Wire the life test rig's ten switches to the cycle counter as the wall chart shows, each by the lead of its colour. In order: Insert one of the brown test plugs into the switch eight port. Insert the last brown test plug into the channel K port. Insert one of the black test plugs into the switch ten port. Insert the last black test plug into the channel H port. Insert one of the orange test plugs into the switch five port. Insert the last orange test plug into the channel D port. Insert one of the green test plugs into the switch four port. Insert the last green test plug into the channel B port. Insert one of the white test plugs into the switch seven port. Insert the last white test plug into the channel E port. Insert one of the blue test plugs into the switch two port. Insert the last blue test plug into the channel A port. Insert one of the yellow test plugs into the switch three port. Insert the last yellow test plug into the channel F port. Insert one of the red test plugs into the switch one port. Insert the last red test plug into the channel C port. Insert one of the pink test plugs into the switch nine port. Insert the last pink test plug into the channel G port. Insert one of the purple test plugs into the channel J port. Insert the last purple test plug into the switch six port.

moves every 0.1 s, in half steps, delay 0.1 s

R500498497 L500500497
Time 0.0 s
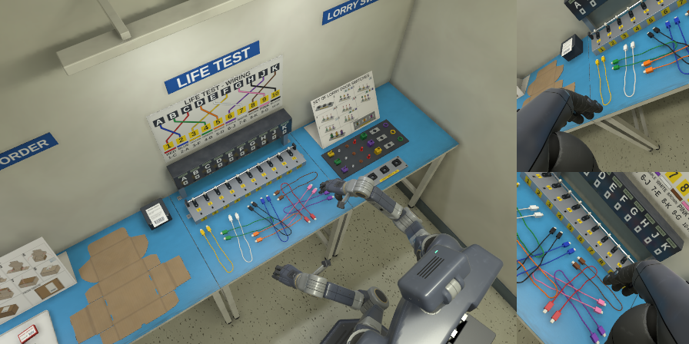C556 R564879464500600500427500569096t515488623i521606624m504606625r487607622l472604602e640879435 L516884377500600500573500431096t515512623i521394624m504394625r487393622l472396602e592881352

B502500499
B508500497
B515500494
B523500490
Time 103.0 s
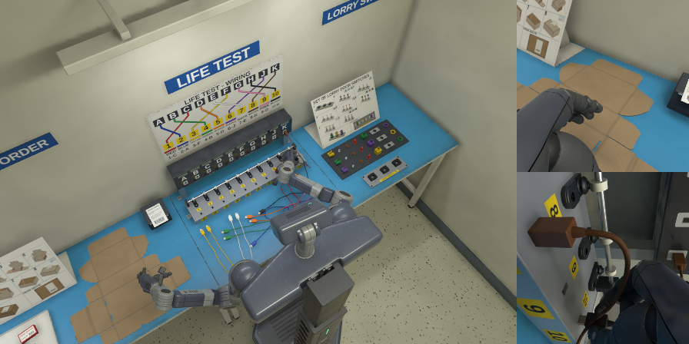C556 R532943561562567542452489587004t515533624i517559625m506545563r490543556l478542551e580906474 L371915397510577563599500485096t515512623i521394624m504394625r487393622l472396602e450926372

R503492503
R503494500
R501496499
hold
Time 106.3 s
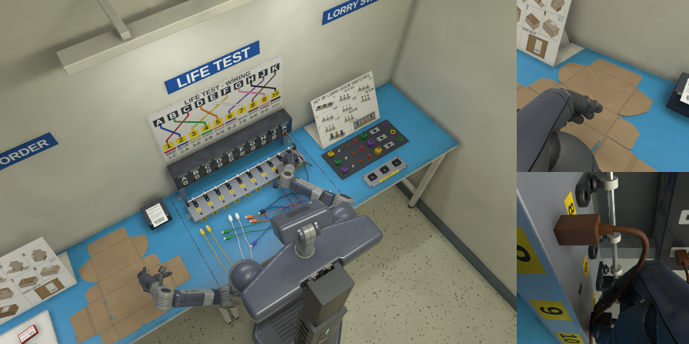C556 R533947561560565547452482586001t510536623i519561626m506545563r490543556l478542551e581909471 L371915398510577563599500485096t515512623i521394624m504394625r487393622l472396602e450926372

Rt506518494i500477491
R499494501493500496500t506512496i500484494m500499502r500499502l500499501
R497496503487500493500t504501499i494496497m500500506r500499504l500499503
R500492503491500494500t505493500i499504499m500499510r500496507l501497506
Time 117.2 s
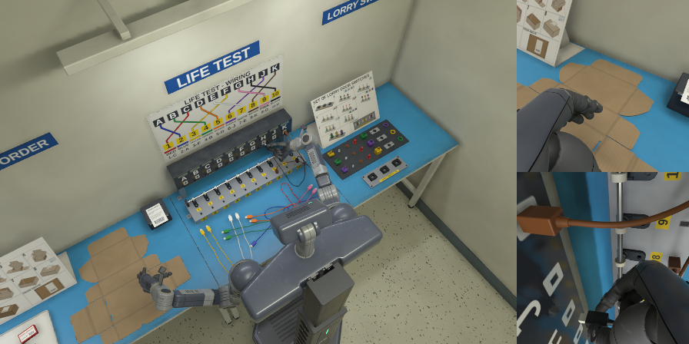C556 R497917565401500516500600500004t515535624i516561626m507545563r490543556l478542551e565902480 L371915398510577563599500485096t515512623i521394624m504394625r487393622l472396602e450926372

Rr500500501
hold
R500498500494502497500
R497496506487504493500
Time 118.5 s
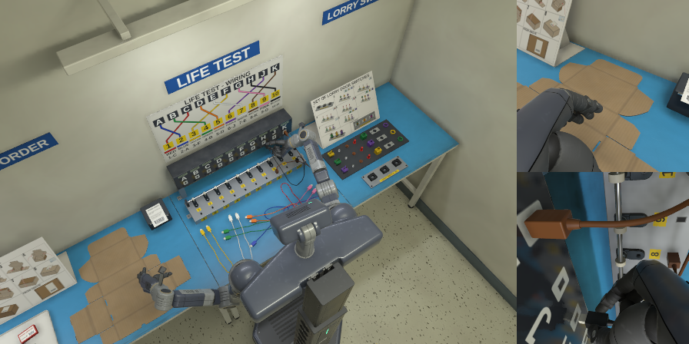C556 R496917567402506518505600492004t515534625i515561626m507545563r490543557l478541551e564897484 L371915398510577563599500485096t515512623i521394624m504394625r487393622l472396602e450926372

R497496506
R496496507499500499500
R497498506
hold
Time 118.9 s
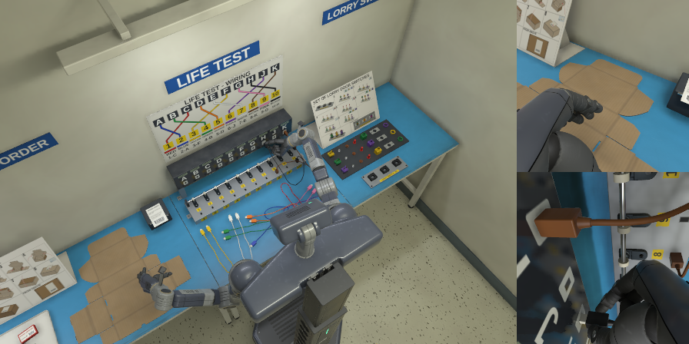C556 R495917568402508518506599491004t514534625i515561626m507545563r490543557l478541551e562895485 L371915398510577563599500485096t515512623i521394624m504394625r487393622l472396602e450926372

R500498500500500500500t503511497i502489496l501500500
Rt503512496i502487495r500500499
Rt503515495i503485494
Rt503516495i503484495
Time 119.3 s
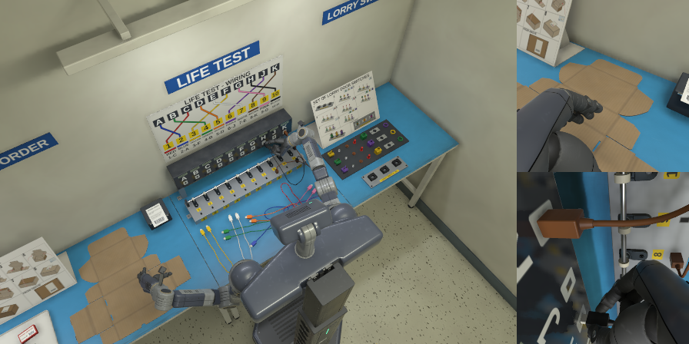C556 R495917568402508518506599491004t515534624i515561625m507545563r490543556l478541551e562894486 L371915398510577563599500485096t515512623i521394624m504394625r487393622l472396602e450926372

R499498501t503518494i503482494
R496496504497500497500
R493494507494500497500
Rt504517494
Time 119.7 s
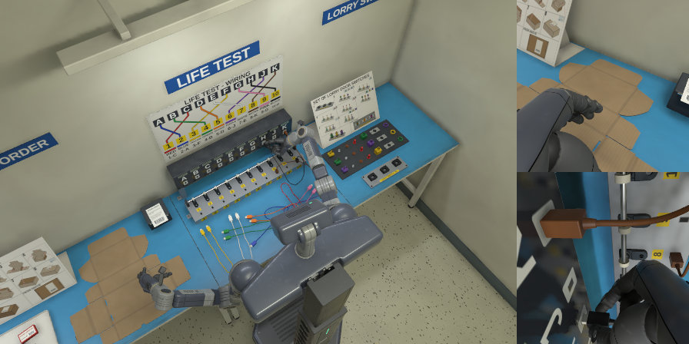C556 R495917569402510517508599489003t514535624i515561626m507545563r490543556l478541551e562892486 L371915397510577563599500485096t515512623i521394624m504394625r487393622l472396602e450926372

hold
hold
hold
R499498499504508501500
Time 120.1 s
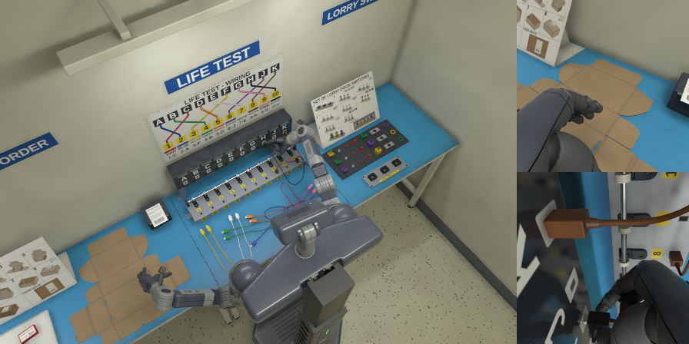C556 R495917569402510517508599488003t513535624i515561626m507545563r490543556l478541551e561891487 L371915397510577563599500485096t515512623i521394624m504394625r487393622l472396602e450926372

R499500496506516503500e518538479
R499498496
R499498499501504501500t505517494l500501499
R499498499
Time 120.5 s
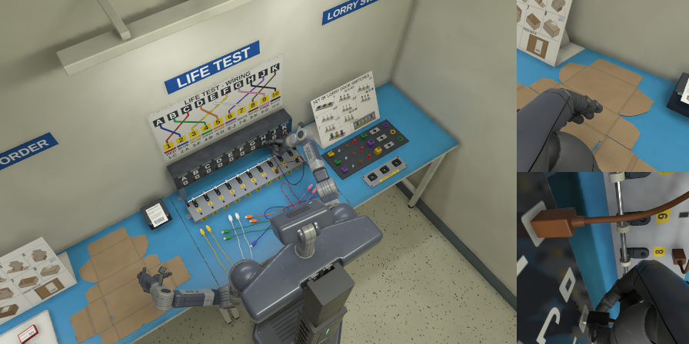C556 R494917569403509524506599490003t514535624i515561626m507545563r490543556l478541551e563896484 L371915397510577563599500485096t515512623i521394624m504394625r487393622l472396602e450926372

hold
hold
R494492503493500496500
R492488509486500492500t506525489i505473488l501499501
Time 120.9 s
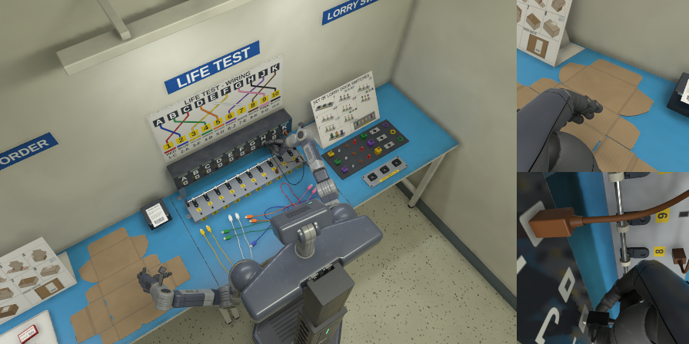C556 R494917569404509525507599489003t514535624i515561626m507545563r490543556l478542550e564896484 L371915397510577563599500485096t515512623i521394624m504394625r487393622l472396602e450926372

R487488513484500490500t507531486i507467484
R485486516489502492500t507531486i507466483
R485488516491502494500
R485488516493500496500t506531485
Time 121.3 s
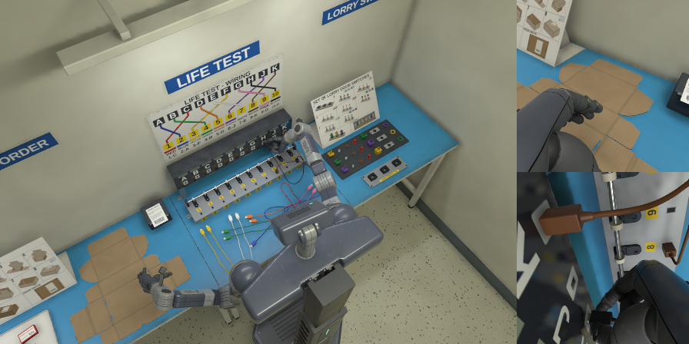C556 R494916570405519523514596478001t513538623i515563626m507545563r490543556l478541551e560887489 L371915397510577563599500485096t515512623i521394624m504394625r487393622l472396602e450926372

R483490514
R485492513503502503500
hold
hold
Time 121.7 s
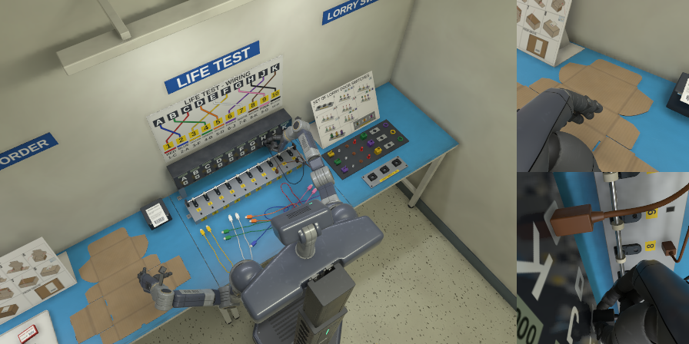C556 R493916572405521522515596475000t509541622i515565626m507545563r490543556l478541551e557880491 L371915398510577563599500485096t515512623i521394624m504394625r487393622l472396602e450926372

hold
R490496502513500507500t506516494i504476492
R494502497520500511500t501503499i501496499
R499506496523502514500t500499500i500501500
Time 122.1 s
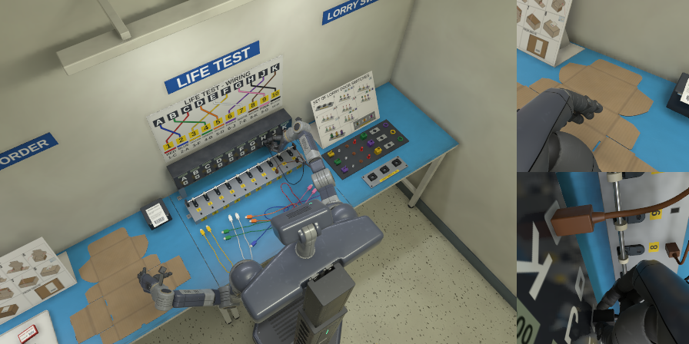C556 R493916572404517523513597480000t509540622i515565626m507545563r490543556l478541551e558883490 L371915397510577563599500485096t515512623i521394624m504394625r487393622l472396602e450926372

R501508496520502514500t500498500i500503500
R503508494511500508500t500498500i500504500
Rt501495500m500500502r500499501l500499501
Rt504494500i500500499m500501504r500500503l501498503
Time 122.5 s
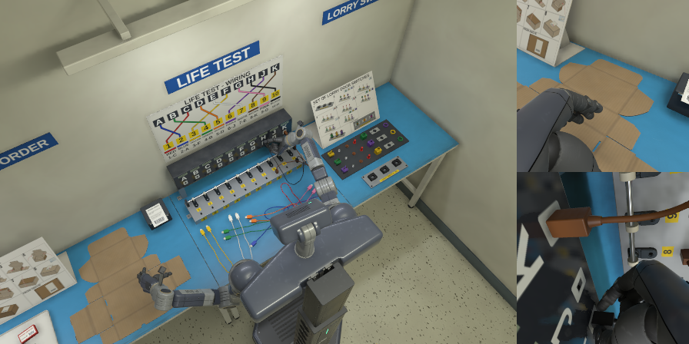C556 R493917571403508525505599491007t509535623i515568626m507545563r490543556l478541551e562894486 L371915398510577563599500485096t515512623i521394624m504394625r487393622l472396602e450926372

Rt506493501i500498499m500500506r500499504l500498505
Ri500497499r500497504
Rm500497505r500498505
Rm499498504r500500504l501500502
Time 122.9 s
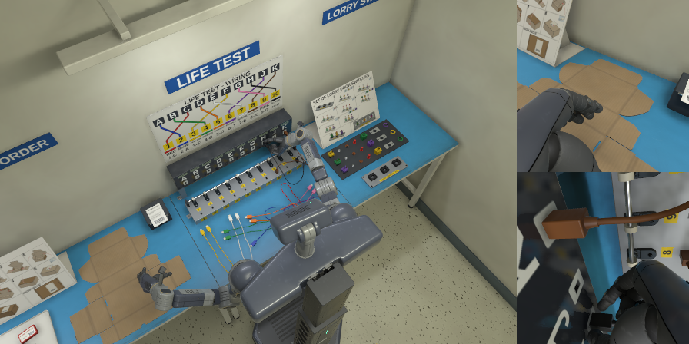C556 R493917571403508525505599491012t513529623i515567625m507545569r490541561l478539556e562895485 L371915397510577563599500485096t515512623i521394624m504394625r487393622l472396602e450926372

Rt503498501m499499504r500501504l501500502
Rr500500502
Ri500499500r500500502l500500502
R507498499t504498501m500500502r500499501
R520498497
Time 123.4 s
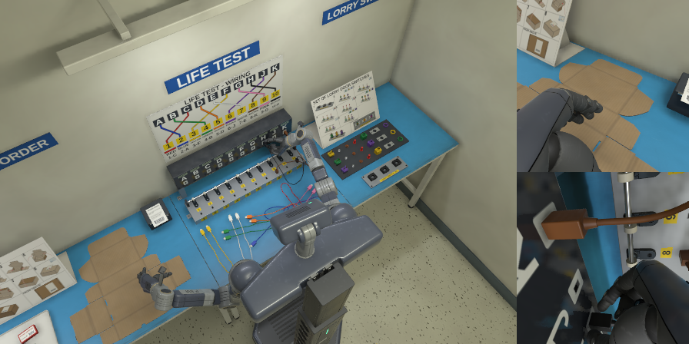C556 R494917571403507525505599491012t514528624i515567625m506543573r490541565l479539558e562895485 L371915397510577563599500485096t515512623i521394624m504394625r487393622l472396602e450926372

R534496491
R548494477t500501500m500501500
R558494458504496499500t498501500
R562492437514490494500
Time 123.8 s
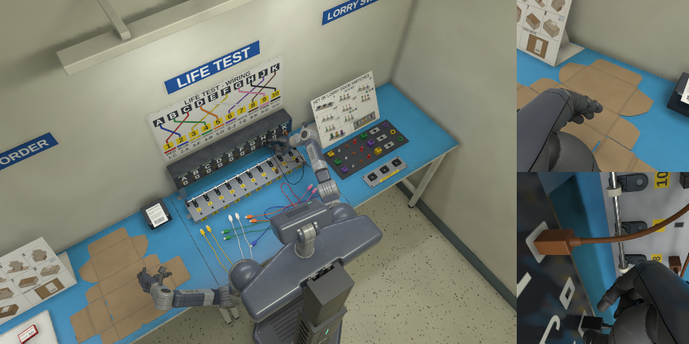C556 R500916569403507525505599491013t517526625i515566625m506543574r490540566l479539559e566898483 L371915398510577563599500485096t515512623i521394624m504394625r487393622l472396602e450926372

R557490427525482488500e548552451
R546492430537474483500e542542454
R533496437542468483500e529532459
R523500445544468481500e522526463
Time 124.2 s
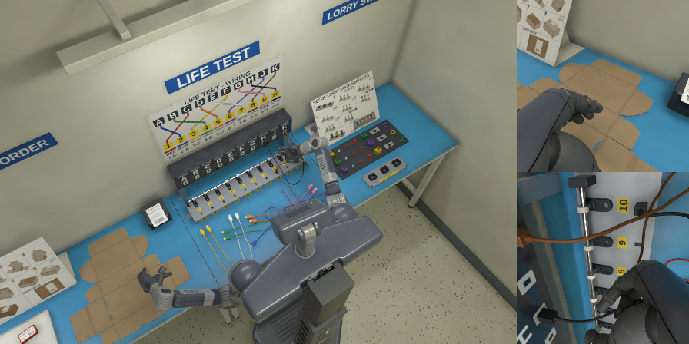C556 R513915554402512515514598511013t515527625i515566625m506544574r490540566l479539559e576910472 L371915397510577563599500485096t515512623i521394624m504394625r487393622l472396602e450926372

R519500449542468480500
R518500450542468480500
R515500450544470481500
R511502449544470481500
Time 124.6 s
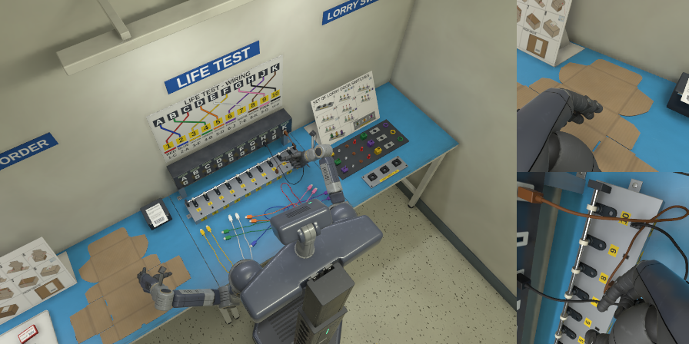C556 R517916542403526497522586546013t515527625i515566625m506544574r490540566l479539559e581915463 L371915398510577563599500485096t515512623i521394624m504394625r487393622l472396602e450926372

R509502450542470480500
R507502450542470480500
R505504449542468480500
R505504449542468480500
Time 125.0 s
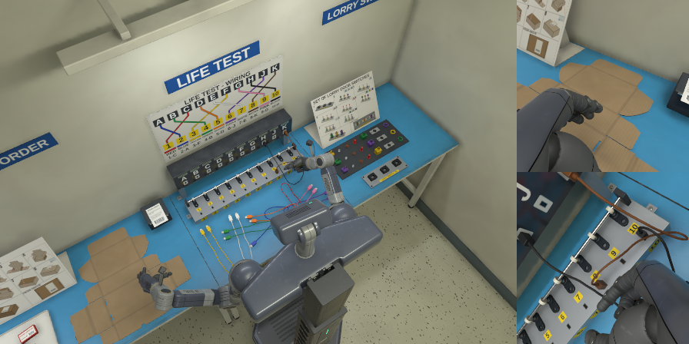C556 R519917530411544487519562576013t515527625i515566625m506544574r490540566l479539559e582921454 L371915398510577563599500485096t515512623i521394624m504394625r487393622l472396602e450926372

R505504446544470481500
R504506442544470481500
R502506438542470480500
R504508433542470480500
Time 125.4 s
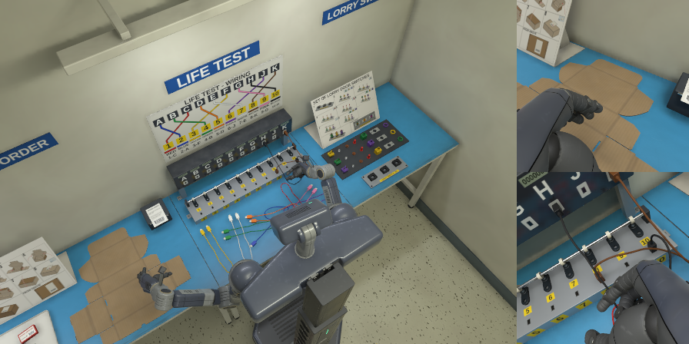C556 R521919518423562485506530595013t515527625i515566625m506544574r490540566l479539559e580926441 L371915398510577563599500485096t515512623i521394624m504394625r487393622l472396602e450926372

R504510433537472483500
R504510439528478486500
R504506456518486490500
R503502480508494497500
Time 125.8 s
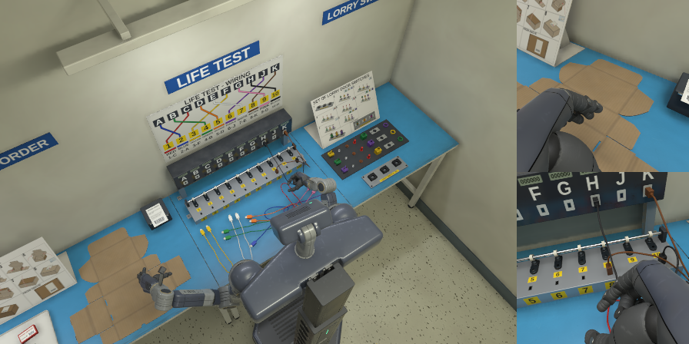C556 R521921504435575490489503599013t515527625i515566625m506544574r490540566l479539559e570930423 L371915397510577563599500485096t515512623i521394624m504394625r487393622l472396602e450926372

hold
hold
hold
hold
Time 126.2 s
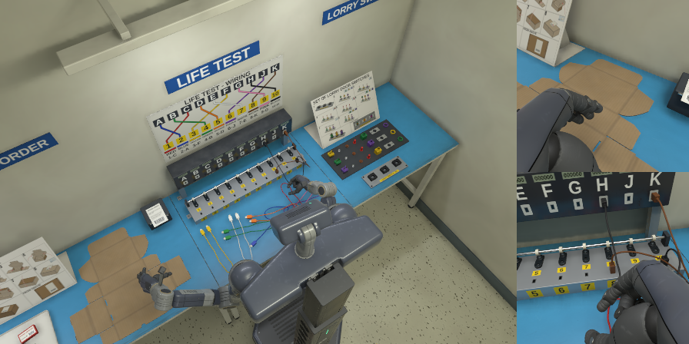C556 R521922502436577491486500599013t515527625i515566625m506544574r490540566l479539559e568930419 L371915398510577563599500485096t515512623i521394624m504394625r487393622l472396602e450926372

B500503500
B500511500
B500524500
B500537500
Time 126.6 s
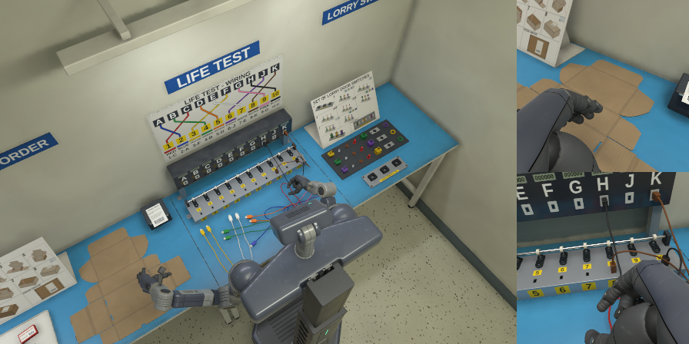C556 R521922502436576491486500599013t515527625i515566625m506544574r490540566l479539559e566930418 L370915397509577563599500485096t515512623i521394624m504394625r487393622l472396602e448926371

B500547500
B500553500
B500556500
B500555500
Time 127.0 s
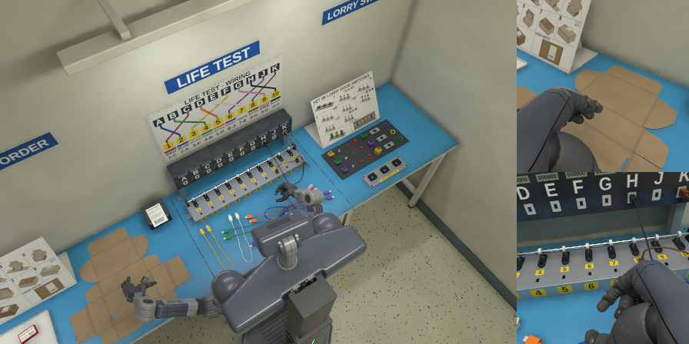C556 R503922491436576491486500599013t515527625i515566625m506544574r490540566l479539559e549930408 L352915386510577563599500485096t515512623i521394624m504394625r487393622l472396602e431926360

B500551500
B500545500
B501535500
B501523500
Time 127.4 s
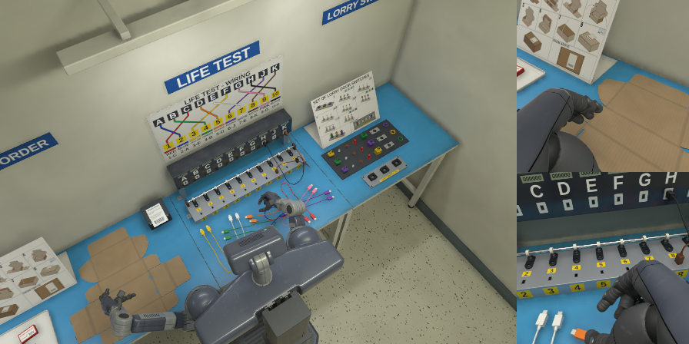C556 R483922478436577491486500599013t515527625i515566625m506544574r490540566l479539559e530930396 L332915374510577563599500485096t515512623i521394624m504394625r487393622l472396602e412926348

B500510500
hold
hold
hold
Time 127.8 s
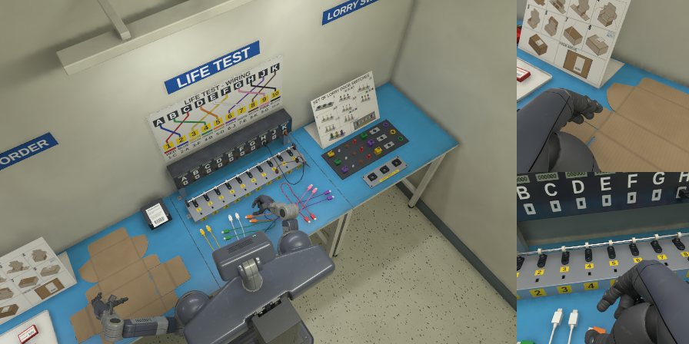C556 R478922476436577491486500599013t515527625i515566625m506544574r490540566l479539559e524930393 L327915371510577563599500485096t515512623i521394624m504394625r487393622l472396602e406926345

hold
hold
hold
hold
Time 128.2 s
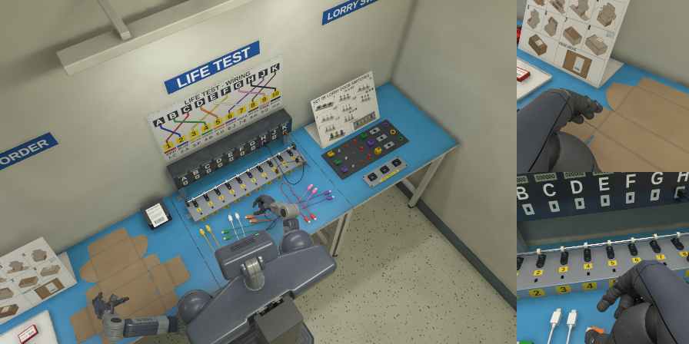C556 R478922476436576491486500599013t515527625i515566625m506544574r490540566l479539559e525930393 L327915371510577563599500485096t515512623i521394624m504394625r487393622l472396602e406926345

hold
R501520504
R497544511
R496568518
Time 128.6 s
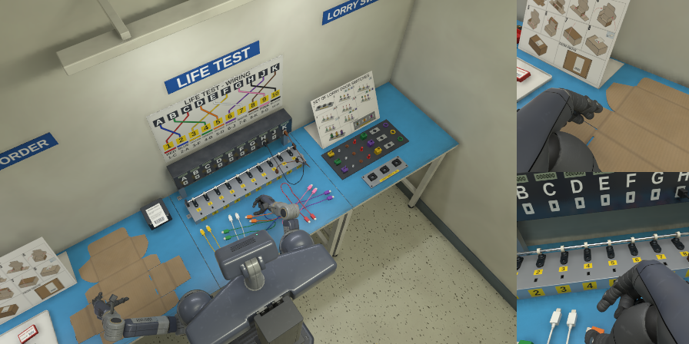C556 R478924476436576491486500599013t515527625i515566625m506544574r490540566l479539559e524930392 L328915371510577563599500485096t515512623i521394624m504394625r487393622l472396602e406926345

R496582521
R497580520
R499566516
R499550510
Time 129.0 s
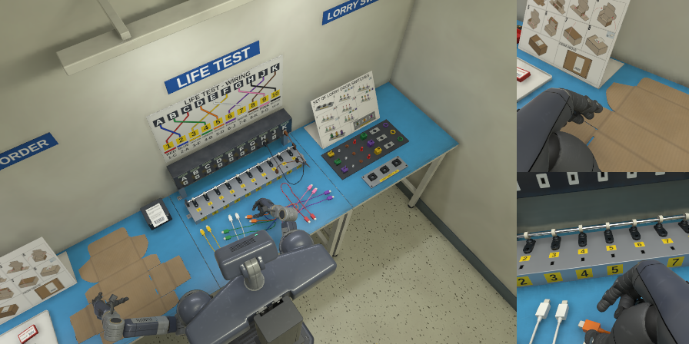C556 R477940481436576491486500599013t515527625i515566625m506544574r490540566l479539559e520930387 L327915371510577563599500485096t515512623i521394624m504394625r487393622l472396602e406926345

R500534503
R501516499
hold
R503500500
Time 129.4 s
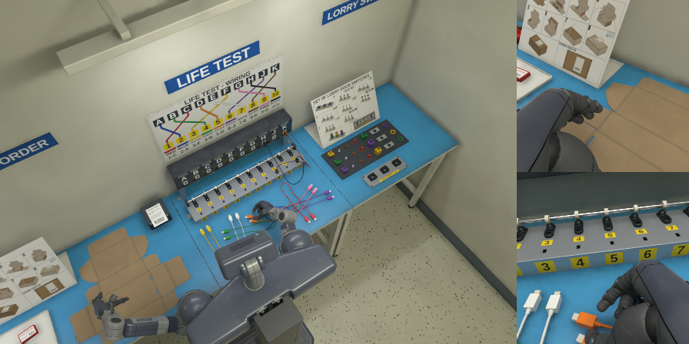C556 R476948482436576491486500599013t515527625i515566625m506544574r490540566l479539559e519930386 L327915371510577563599500485096t515512623i521394624m504394625r487393622l472396602e406926345

hold
R500500500
R483502500
R466508503500502500500
R460514506500504500500
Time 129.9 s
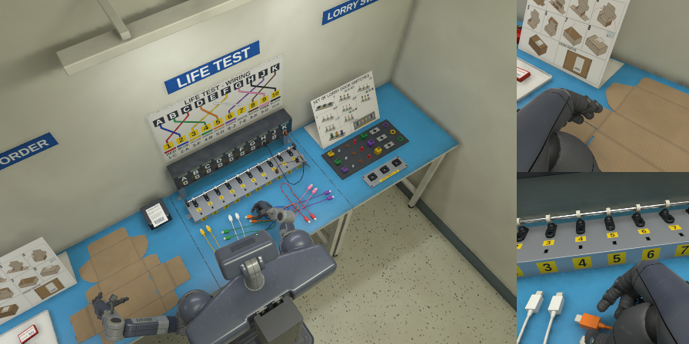C556 R474949482436576491487500599013t515527625i515566625m506544574r490540566l479539559e519930386 L327915371510577563599500485096t515512623i521394624m504394625r487393622l472396602e406926345

R462520505
R477524503
R494524500
R501518499
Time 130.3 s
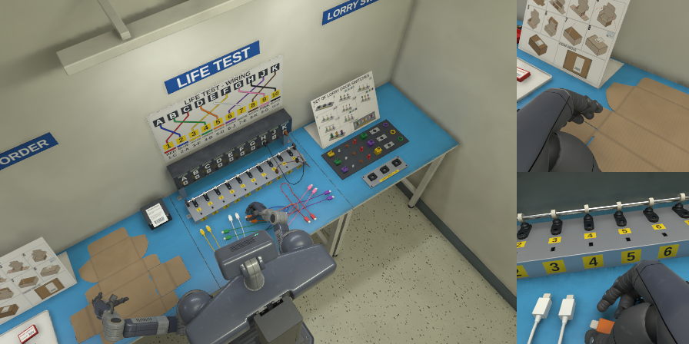C556 R467954484436576492488500599013t515527625i515566625m506544574r490540566l479539559e521930387 L327915371510577563599500485096t515512623i521394624m504394625r487393622l472396602e406926345

R504514499
R510508498
R517502497
R518500501
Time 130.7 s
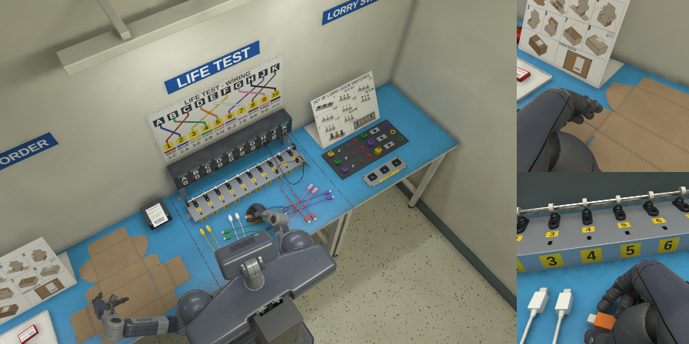C556 R468957483436576492488500599012t516528625i515566625m506544574r490540566l479539559e520930386 L327915371510577563599500485096t515512623i521394624m504394625r487393622l472396602e406926345

R516500504
R510500501t498500499
hold
hold
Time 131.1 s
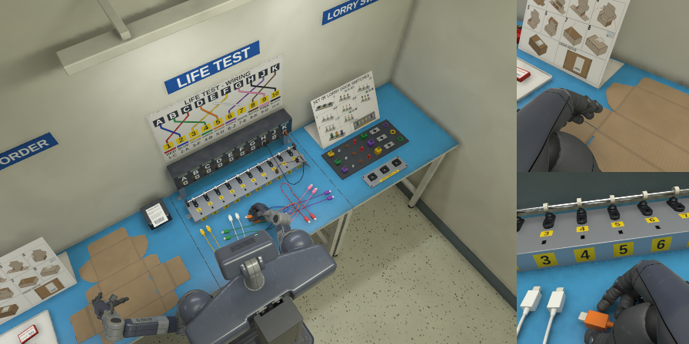C556 R470957484436576492488500599012t516528624i515566625m506544574r490540566l479539559e520930386 L327915371510577563599500485096t515512623i521394624m504394625r487393622l472396602e406926345

Rt498500500
hold
Rt499502500i500497499
Rt500506499i501492498m500500498r500500498l500500498
Rt501511497i502488497m500500497r500500497l501500497
Rt501515496i502486496m500500497
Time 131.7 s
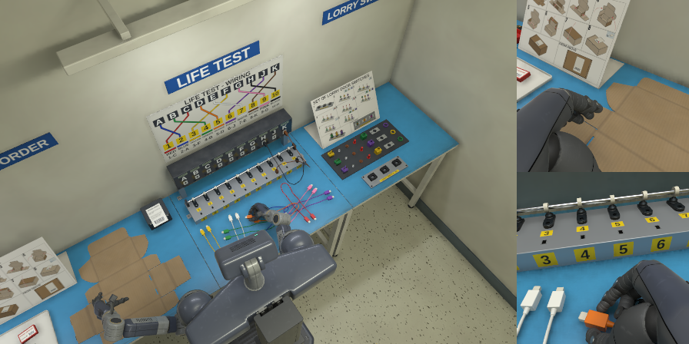C556 R470957484436576492488500599007t515531624i516562624m506544573r490540565l478539558e520930386 L327915371510577563599500485096t515512623i521394624m504394625r487393622l472396602e406926345

Rt501511497i501490497m500500497r500500497l501501497
Rt501508498i501493498m500500497r500500497
Ri501492498m500500497l500500498
Rt500509498i501491498m500500497r500500497l500500498
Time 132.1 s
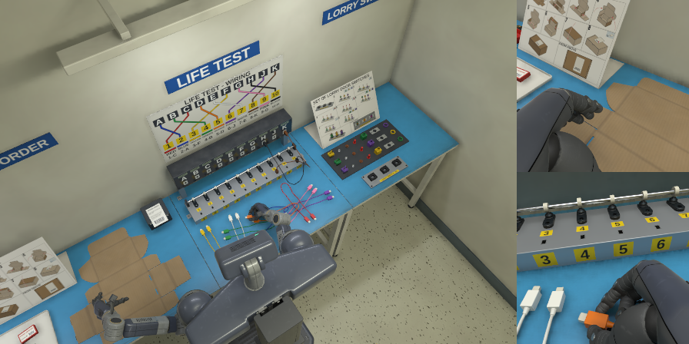C556 R470957484436576492488500599004t516533623i516560624m506544569r490540561l479540555e520930386 L327915371510577563599500485096t515512623i521394624m504394625r487393622l472396602e406926345

Ri501490497m500500497l500500498
Rt501511497i502489497m500500497r500501497l500501498
R503490500t501512496i502488496m500500497l500501498
R503478500t501513496m500500497
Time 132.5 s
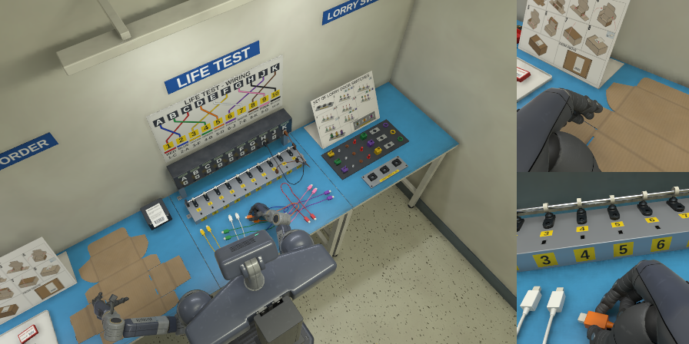C556 R470957484436576492488500599004t515532624i516560625m506544566r490540558l479540552e520930386 L327915371510577563599500485096t515512623i521394624m504394625r487393622l472396602e406926345

R507460501m500501498r499501499l500501499
R517444503i502487495l500501499
R540432508502502510500t501513496m500501499r499501499
R569426515502506524500t501514496r500501499
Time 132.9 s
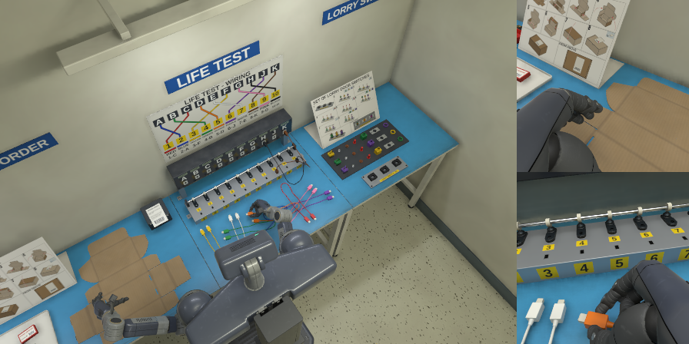C556 R473947484435576493488500599004t515533624i516559625m506545563r490541557l478541551e521930388 L327915371510577563599500485096t515512623i521394624m504394625r487393622l472396602e406926345

R589424520503508537500t502515495i503486495r500502499
R598428523505510547500
R596436522505510552500i502485495
R595442520505510555500
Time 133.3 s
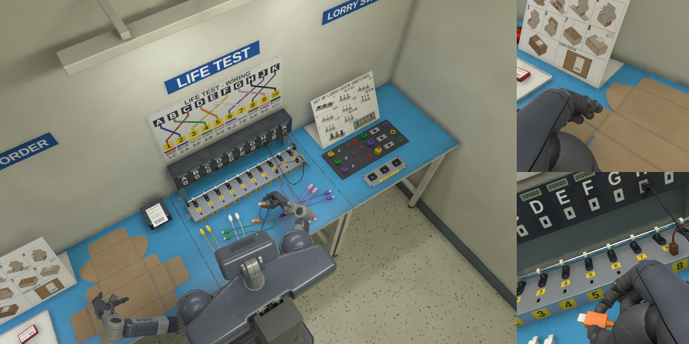C556 R492929489415553500497494600004t515533624i517559625m506545562r490543556l478542551e522930391 L327915371510577563599500485096t515512623i521394624m504394625r487393622l472396602e406926345

R588442519506512557500
R579440516506512557500
R572436515505512555500
R565432513505512555500e514500506
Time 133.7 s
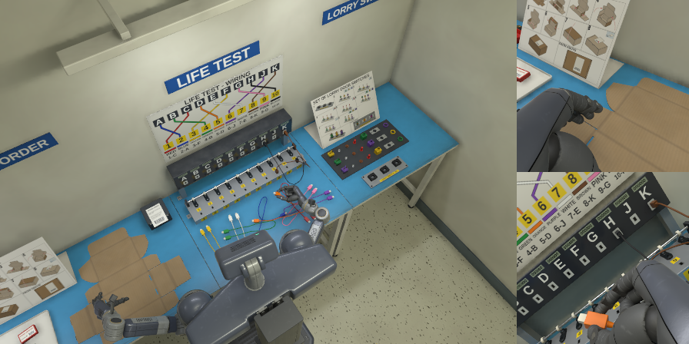C556 R510915494401513510509491599004t515533624i516559625m506545562r490543556l478542551e525930395 L328915371510577563599500485096t515512623i521394624m504394625r487393622l472396602e406926345

R558426512505512555500e511500503
R552420512505512555500e503500500
R545410511505512555500
R540402508505512555500
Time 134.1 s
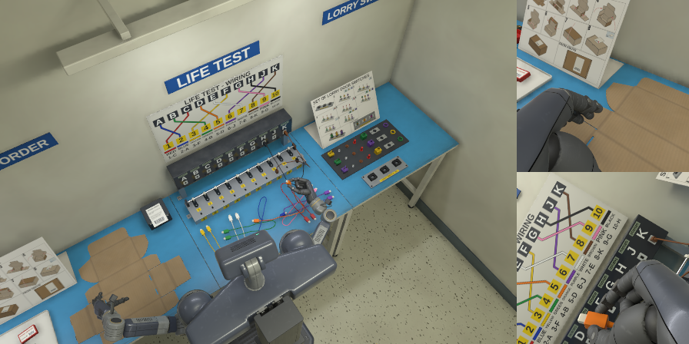C556 R523896497406472519522493597004t515533624i516559625m506545562r490543556l478542551e527930396 L328915371510577563599500485096t515512623i521394624m504394625r487393622l472396602e406926345

R535394507506512551500
R533390507505510544500
R530384504502508533500
R527380504502504518500
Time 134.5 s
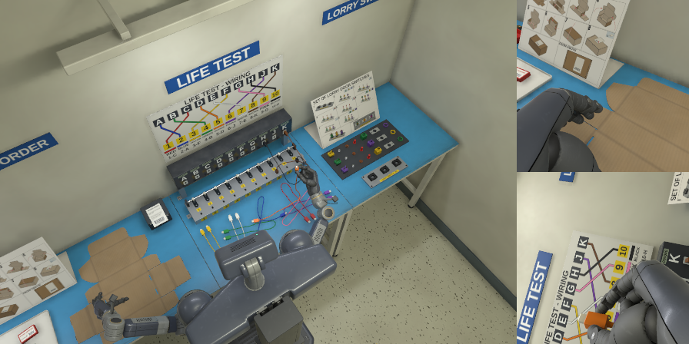C556 R531871499424440524531499595004t515533624i516559625m506545562r490543556l478542551e527930397 L327915371510577563599500485096t515512623i521394624m504394625r487393622l472396602e406926345

R524380504500502508500e557488542
R523378503e571480547
R523378503e578472554
R520378503e583460559
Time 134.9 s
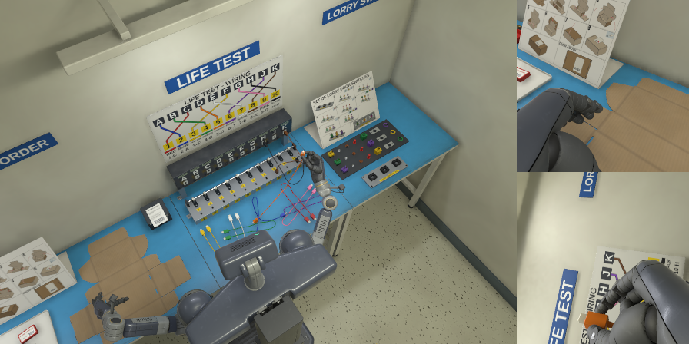C556 R537843500427436525532500595004t515533624i516559625m506545562r490543556l478542551e539928406 L328915371510577563599500485096t515512623i521394624m504394625r487393622l472396602e406926345

R518378501e587448560
R520376503e588436559
R518382501e583426553
R517390500e573424546
